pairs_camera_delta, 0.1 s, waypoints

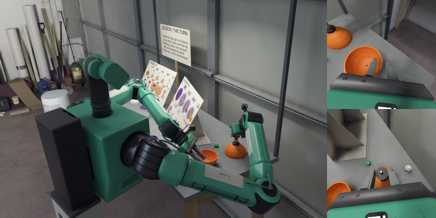R 369 125 1464, -10 36 93, 97 -15 17, 34. L 181 236 1367, 72 69 4, -44 50 -74, 26. Base. Camera 871, -7 -90 -42

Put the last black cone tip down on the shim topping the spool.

R: position x=+1 y=+8 z=+3 rotation rx=+0.4 ry=-0.3 rz=-0.3 grip=-9 | L: position x=+1 y=+11 z=+4 rotation rx=-0.3 ry=+0.4 rz=-0.1 | base forward=+0 left=+1 turn_left=+0.0
